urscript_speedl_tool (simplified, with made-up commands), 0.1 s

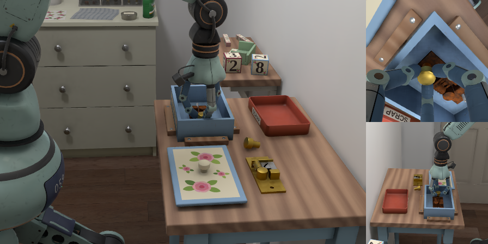R 59 496 977, 1 100 0, -32 0 95, 19, tips 0 -18 146, 15 8 145, -15 10 146. Base. Camera 541, 1 47 88, 100 -2 0

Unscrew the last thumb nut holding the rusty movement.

speedl(in_tool([-0.004, -0.001, 0.000, 0.03, 0.03, -2.07]), a=5)
rq_move(247)
set_thumb([0.000, -0.024, 0.015])
set_index([0.025, 0.013, 0.025])
set_middle([-0.032, 0.019, 0.024])
set_base([0.000, 0.000, 0.00])
